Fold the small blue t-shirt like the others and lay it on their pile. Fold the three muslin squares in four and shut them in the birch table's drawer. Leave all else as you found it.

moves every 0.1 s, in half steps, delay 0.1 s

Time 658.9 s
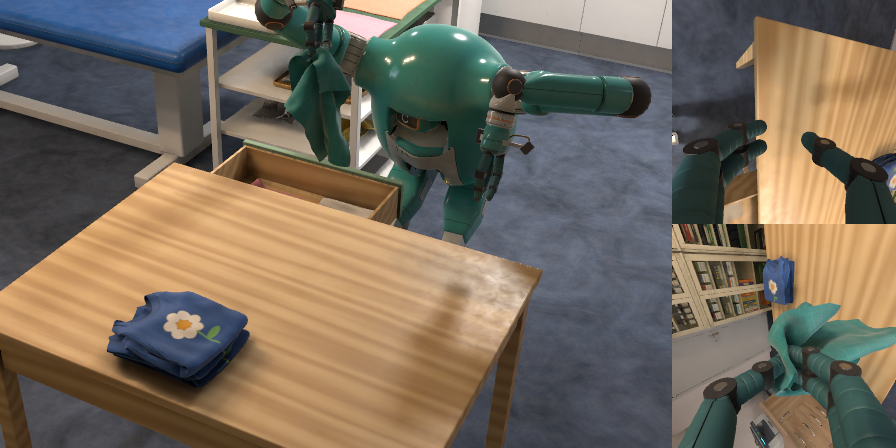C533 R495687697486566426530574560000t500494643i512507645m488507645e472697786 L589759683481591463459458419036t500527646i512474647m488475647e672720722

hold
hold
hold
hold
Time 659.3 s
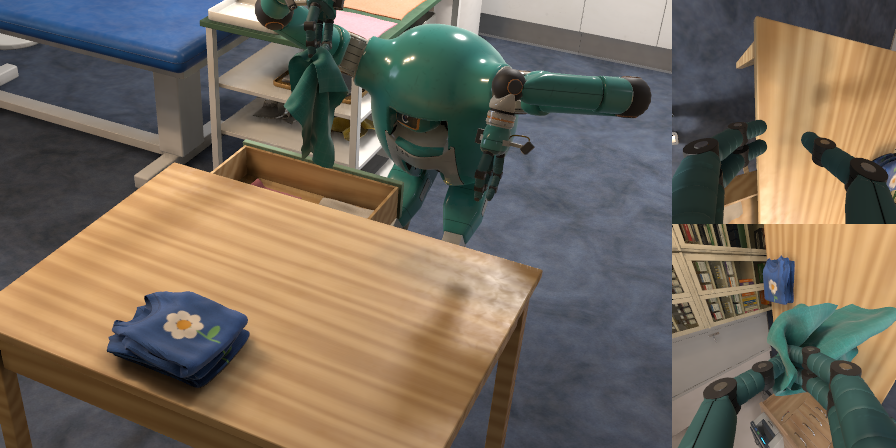C533 R495687697486566426530574560000t500494643i512507645m488507645e472697786 L589759682481591463459458419036t500527646i512474647m488475647e672720722

hold
hold
hold
hold
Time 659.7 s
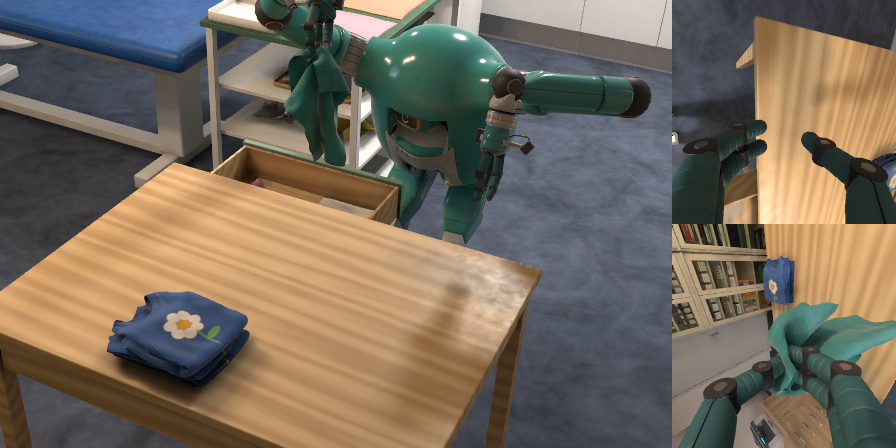C533 R495687697486566426530574560000t500494643i512507645m488507645e472697786 L589759682481591463459458419036t500527646i512474647m488475647e672720722

hold
hold
hold
hold
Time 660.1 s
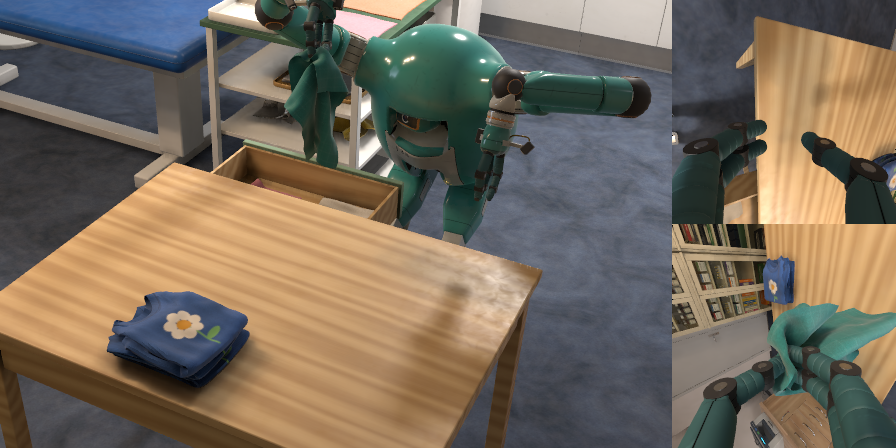C533 R495687697486566426530574560000t500494643i512507645m488507645e472697786 L589759682481591463459458419036t500527646i512474647m488475647e672720722

hold
hold
hold
hold
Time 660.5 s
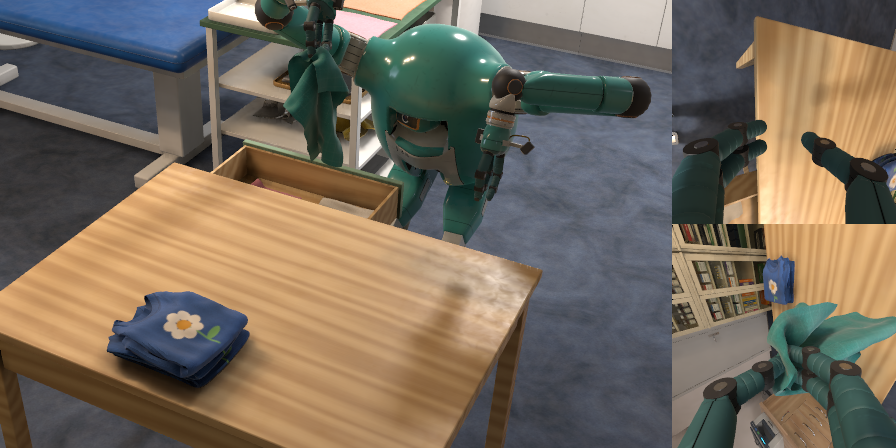C533 R495687697486566426530574560000t500494643i512507645m488507645e472697786 L589759682481591463459458419036t500527646i512474647m488475647e672720722

hold
hold
hold
hold
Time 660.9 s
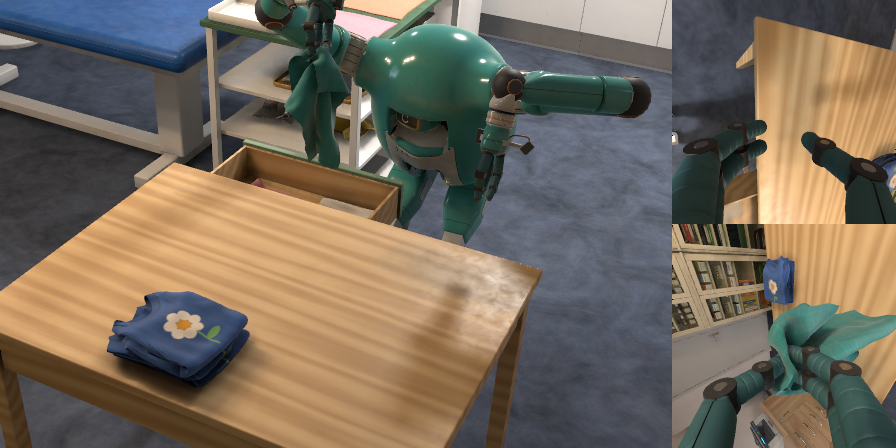C533 R495687697486566426530574560000t500494643i512507645m488507645e472697786 L589759682481591463459458419036t500527646i512474647m488475647e672720722

hold
hold
hold
hold
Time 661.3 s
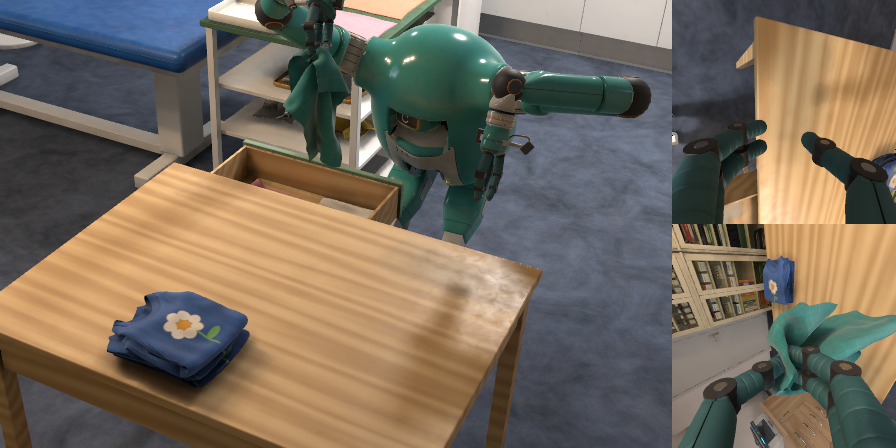C533 R495687697486566426530574560000t500494643i512507645m488507645e472697786 L589759682481591463459458419036t500527646i512474647m488475647e672720722

hold
hold
hold
hold
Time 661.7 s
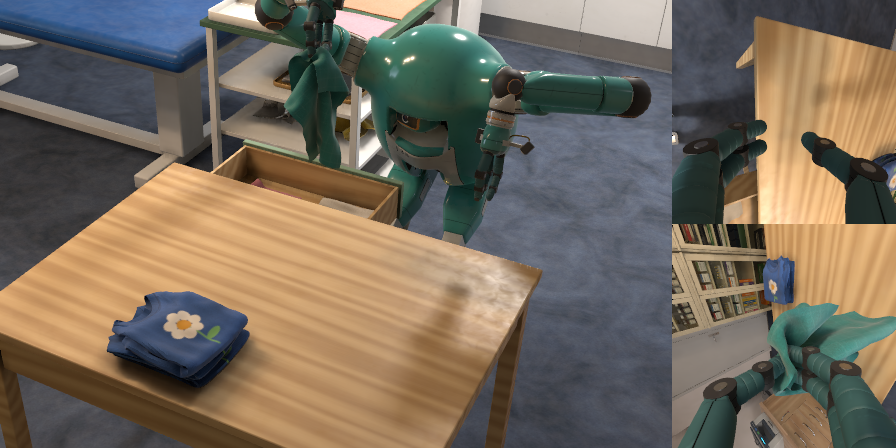C533 R495687697486566426530574560000t500494643i512507645m488507645e472697786 L589759682481591463459458419036t500527646i512474647m488475647e672720722

hold
hold
hold
hold
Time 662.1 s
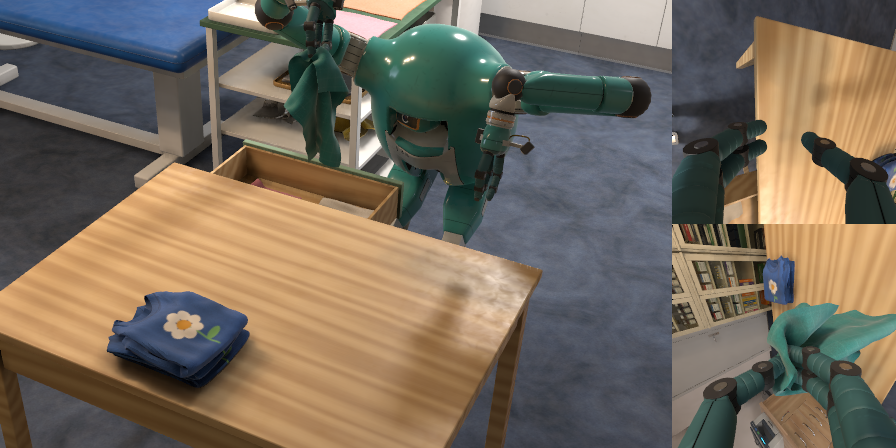C533 R495687697486566426530574560000t500494643i512507645m488507645e472697786 L589759682481591463459458419036t500527646i512474647m488475647e672720722

hold
hold
hold
hold
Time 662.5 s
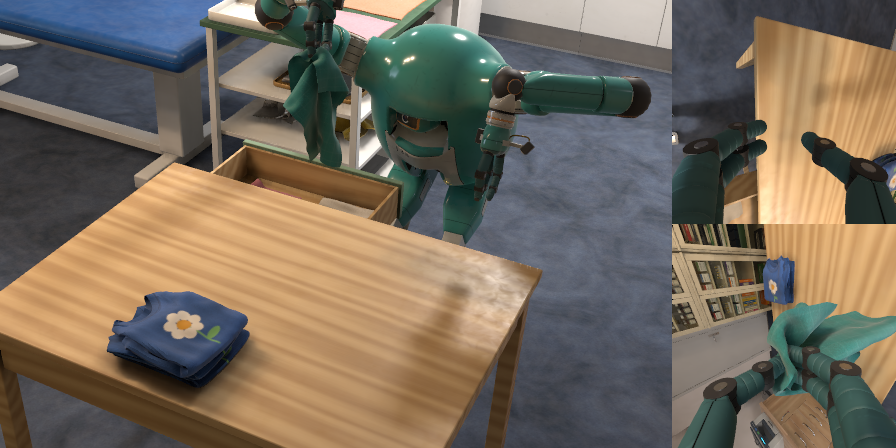C533 R495687697486566426530574560000t500494643i512507645m488507645e472697786 L589759682481591463459458419036t500527646i512474647m488475647e672720722

hold
hold
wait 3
L492498501503502506500
L482496504503504514500t500499500i500501500
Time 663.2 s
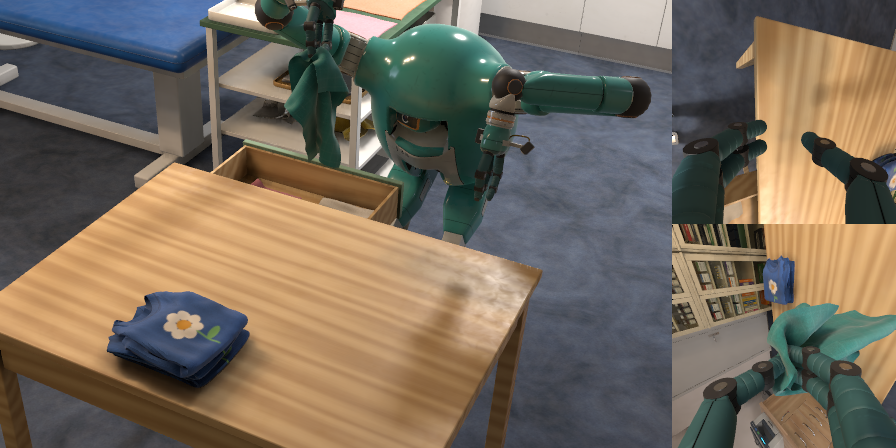C533 R495687697486566426530574560000t500494643i512507645m488507645e472697786 L589759683479591463459458419036t500527646i512474647m488475647e672720722

L470494505506504522500
L462492507507506530500m500501500
L460492507509506531500
L460492507509508531500t500499500
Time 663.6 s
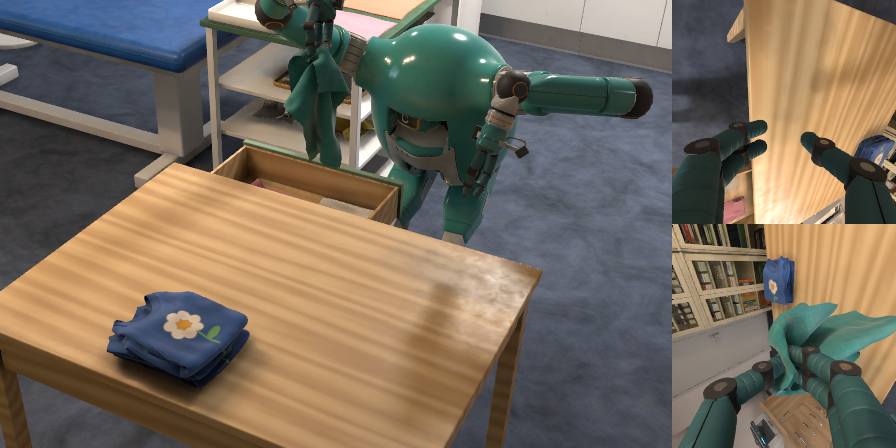C533 R495687697486566426530574560000t500494643i512507645m488507645e472697786 L581757684461586469464454418034t500526646i512475647m488475647e674721724

L458492506507508532500i500501500
L458492508507506534500
L458492508509506533500m500501500
L458492508509508531500t500499500
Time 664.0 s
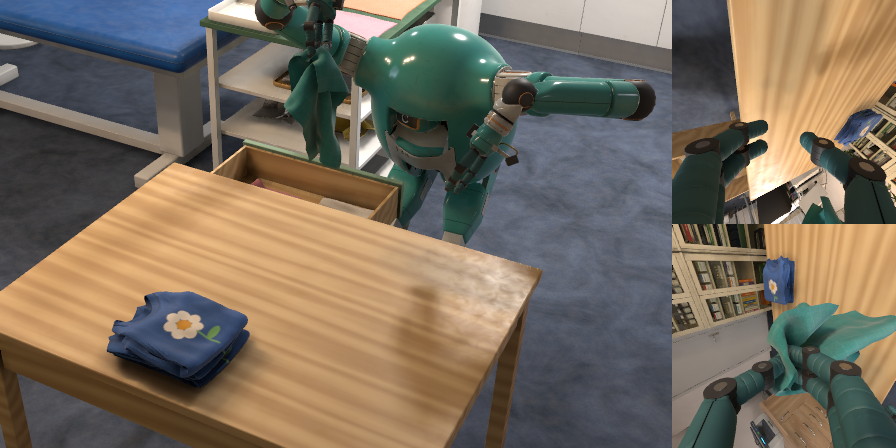C533 R495687697486566426530574560000t500494643i512507645m488507645e472697786 L571755686440576476472451417033t500525645i512476646m488476647e676723725

L458492506509508531500t500496499i500503499m500503499
L458494508509506531500t500499500i500500501m500501500
L458494508509506533500t500496499i500503499m500503499
L458494508507508534500t500501500i500499500m500499500
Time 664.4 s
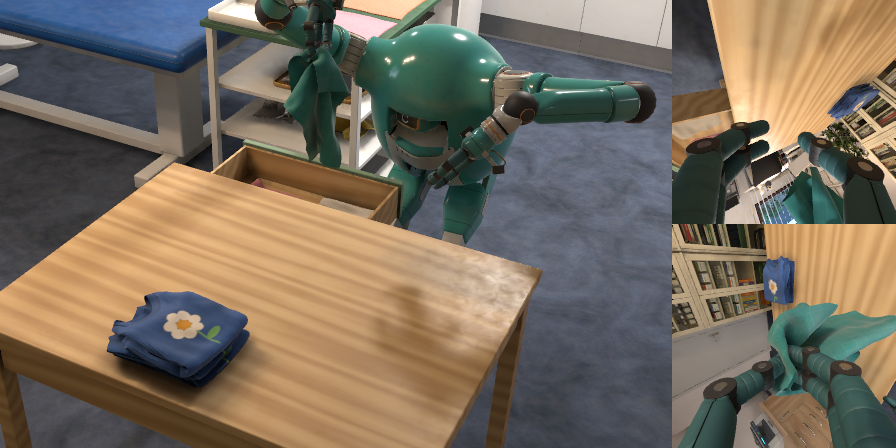C533 R495687697486566426530574560000t500494643i512507645m488507645e472697786 L563753687425563483478451416029t500523645i512477647m488477646e676724724

L458494506507508532500t500501500i500501500m500500501
L458494508509506531500t500501501i500499501m500499501
L456492508509506531500t500496499i500503499m500503499
L456492508507508532500t500499500i500502500m500502500
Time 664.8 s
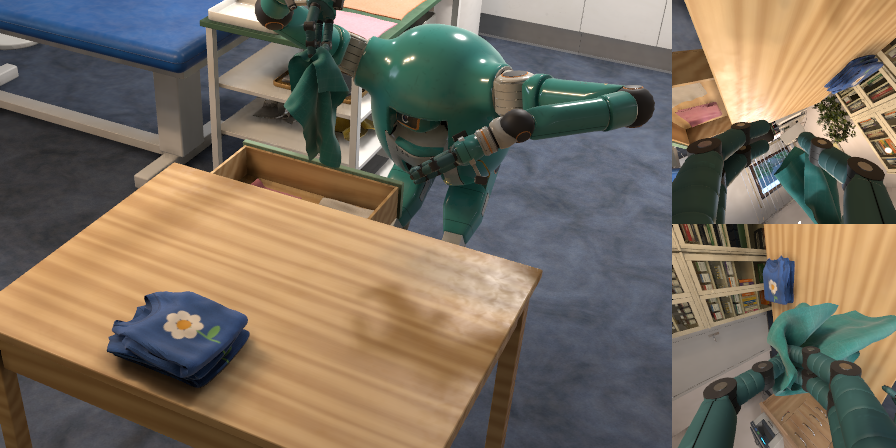C533 R495687697486566426530574560000t500494643i512507645m488507645e472697786 L552751689410542491486451414028t500522645i512478646m488478646e674726722

L456494508507508532500t500497499i500504499m500504499
L458496506509506531500t500501501i500500501m500500501
L466496505506504526500e484528479
L476496504504504520500e489524485
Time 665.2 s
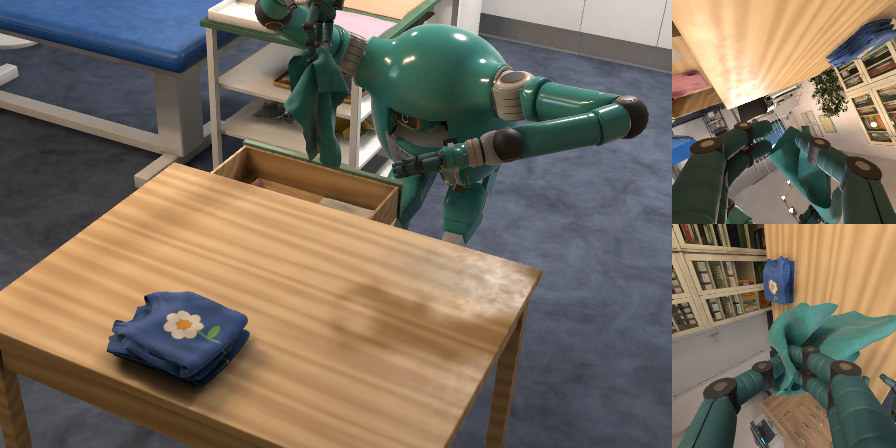C533 R495687697486566426530574560000t500494643i512507645m488507645e472697786 L543750690403522497492453412026t500522645i512479647m488479647e670731717

L488496503e491516491
hold
hold
hold
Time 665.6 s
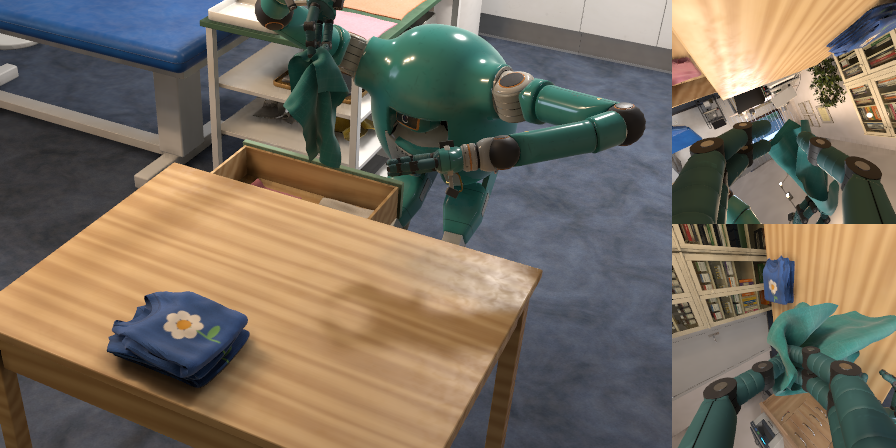C533 R495687697486566426530574560000t500494643i512507645m488507645e472697786 L542749690402518498493453412027t500522646i512479647m488479647e670733716

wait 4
L490498501503496506500
L480498502503490512500
L470496503504486518500
L464494501502482522500
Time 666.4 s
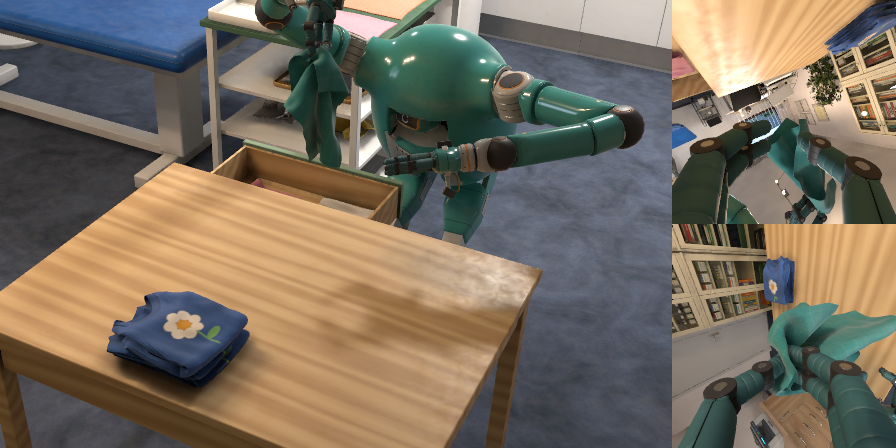C533 R495687697486566426530574560000t500494643i512507645m488507645e472697786 L539749691401512494500454411027t500522646i512479647m488479647e668738714

L460496501502480524500
L458494500504480526500t500501500
L458492502504480526500
L460492501504480526500
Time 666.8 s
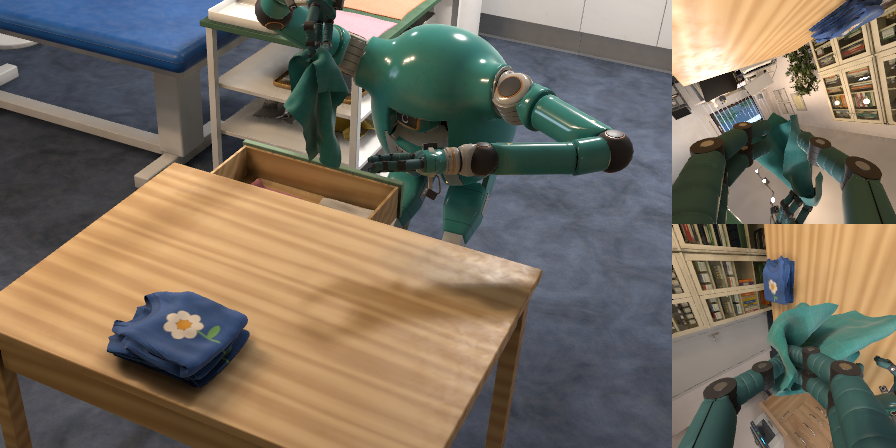C533 R495687697486566426530574560000t500494643i512507645m488507645e472697786 L531747690402497482518458411027t500522646i512479647m488479647e663750710

Rm500491496 L460494501502480526500
L460494501502482526500
L466496501504484522500
L476496500503488514500
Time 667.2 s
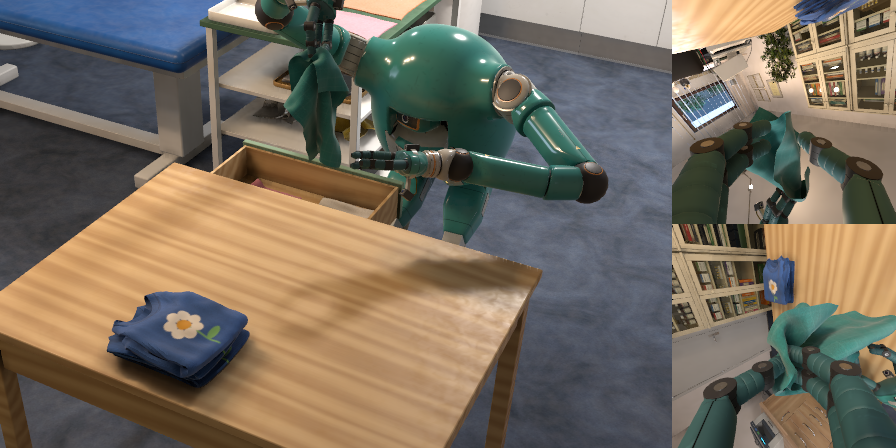C533 R495687697486566426530574560000t500494643i512507645m488507645e472697786 L522745690408478467539466415027t500523646i512479647m488479647e648772706

L488498501501494508500
hold
hold
hold
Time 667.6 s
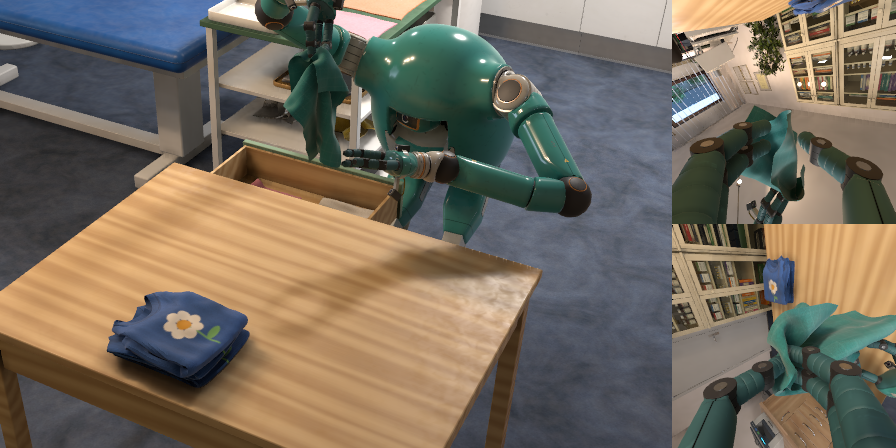C533 R495687697486566426530574560000t500494643i512507645m488507645e472697786 L520745690411473463544469416027t500523646i512479647m488479647e645775707

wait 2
L496500498
L492498497
L488496495
L486496495t500499500
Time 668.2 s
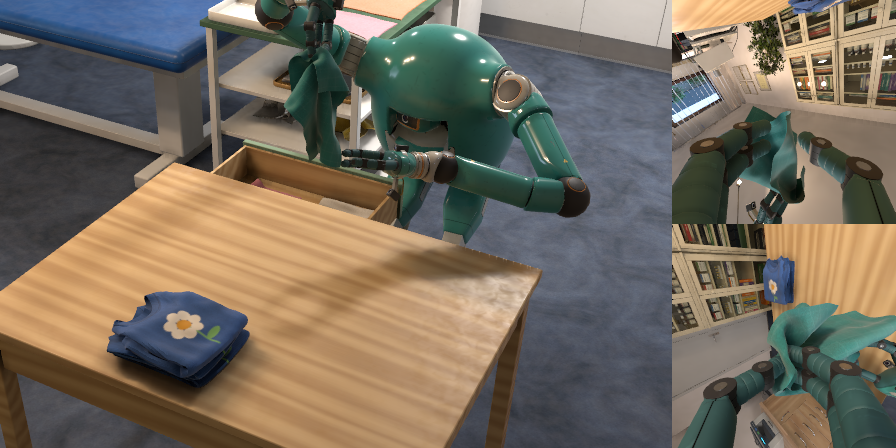C533 R495687697486566426530574560000t500494643i512507645m488507645e472697786 L518744689411473463544469416027t500523646i512479647m488479647e643775706

L483496493500500498500
L481496494i500501500
L481496494
L483496493t500499500m500501500
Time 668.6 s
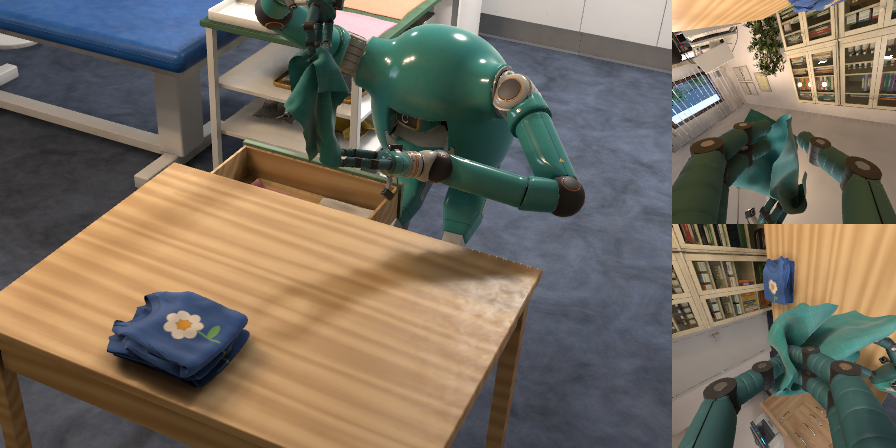C533 R495687697486566426530574560000t500494643i512507645m488507645e472697786 L514743688411474463544468416026t500522646i512479647m488479647e639774705

L483496493
L483496493
L488498495
L492498497
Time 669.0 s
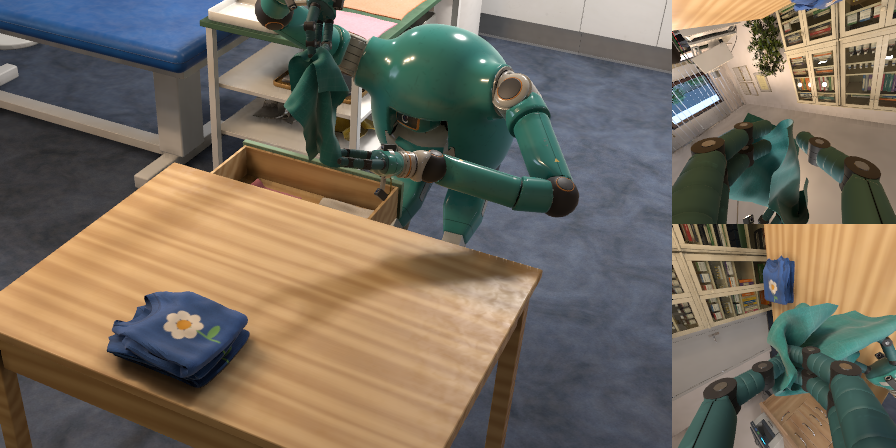C533 R495687697486566426530574560000t500494643i512507645m488507645e472697786 L511743687411474463544468416025t500521646i512480647m488480647e636774704

L496498498
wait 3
Lt500498499i500502499m500502499
Lt500493498i500506498m500506498
Lt500498499i500502499m500502499
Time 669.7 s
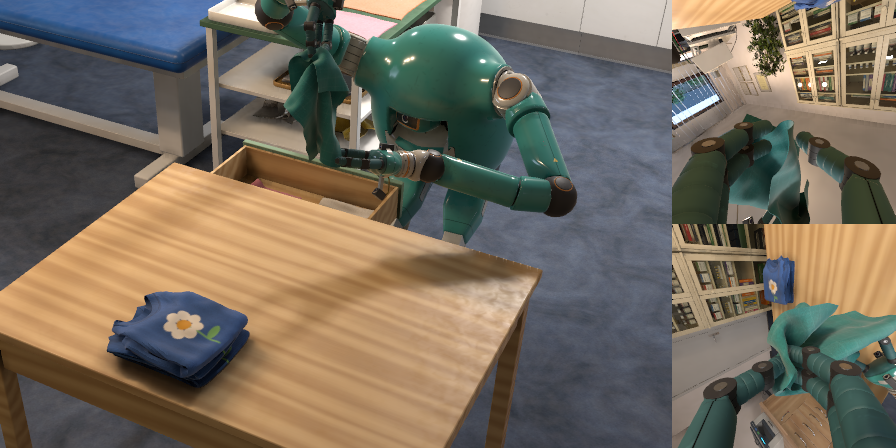C533 R495687697486566426530574560000t500494643i512507645m488507645e472697786 L510742686411474463544468416023t500520645i512481646m488481646e636774704

Lt500494498i500505499m500505499
Lt500500501i500501501m500501501
Lt500497500i500502500m500502500
Lt500502502i500499501m500499501
Lt500496499i500504499m500504499
Lt500499501i500502501m500502501
Lt500497499i500502499m500502499
Lt500492497i500506498m500506498
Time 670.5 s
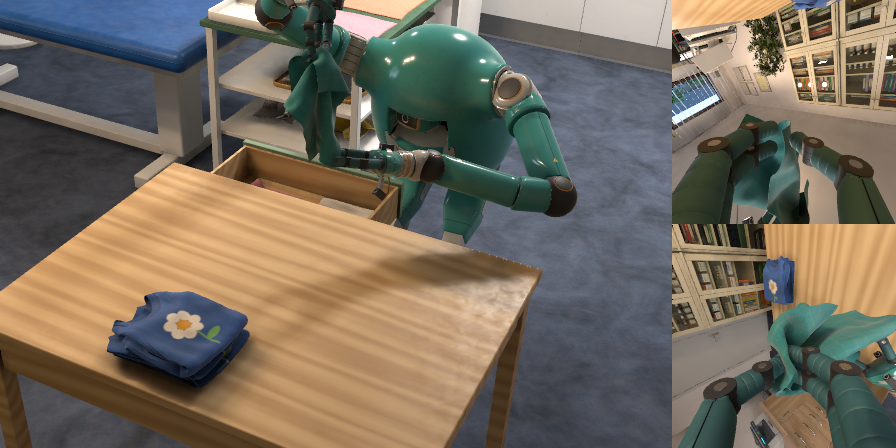C533 R495687697486566426530574560000t500494643i512507645m488507645e472697786 L510742686411474463544468416010t500514645i512487646m488487646e636774704

Lt500498500i500502500m500502500
Lt500494498i500505499m500505499
Lt500504502i500498501m500498501
Li500498501m500498501
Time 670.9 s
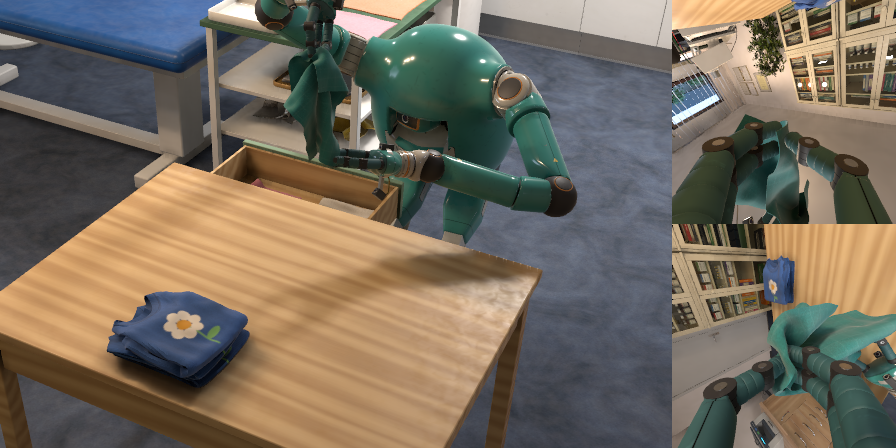C533 R495687697486566426530574560000t500494643i512507645m488507645e472697786 L510742686411474463544468416001t500509643i512491645m488491645e636774704

hold
Lt500497501i500503501m500503501
hold
Lt500496500i500505500m500505500
